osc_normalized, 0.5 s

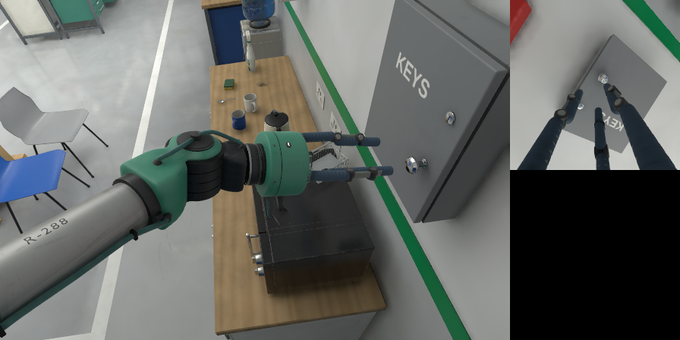R 639 423 1648, 96 9 -26, -28 21 -94, 50. Camera 437 89 2034, 1 68 -74, 99 -11 -9

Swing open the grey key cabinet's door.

[0.194, 0.115, -0.248, 0.147, -0.151, -0.164, 0.22]
